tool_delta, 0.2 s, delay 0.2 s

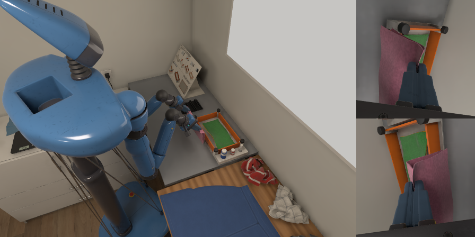R 84 941 875, 65 72 24, -67 69 -25, 2. L 23 941 1040, 65 72 24, 67 -69 25, 2. Base. Camera 1133, -3 70 71, 100 4 0

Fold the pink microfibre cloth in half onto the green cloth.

R520479519503500500498 L481521519497500500498 B500500500
